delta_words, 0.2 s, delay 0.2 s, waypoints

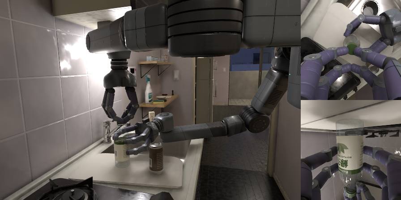R -113 283 725, -67 13 -73, 74 0 -67, 51, tips 23 -36 175, 22 34 175, -22 34 175, -22 -36 175. L -110 174 702, -2 100 5, 91 0 41, 11, tips 21 15 173, 22 -15 172, -22 -6 171, -22 7 171. Camera 376, 0 15 99, 100 3 0

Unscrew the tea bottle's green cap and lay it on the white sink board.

R left 3 tipaway 0 close 15t500509498i500488497m501489498r500515496 L right 5 down 33 away 1 tipnear 3 ccw 17 tipright 2 close 11t501477490i500531486m500523487r500477486
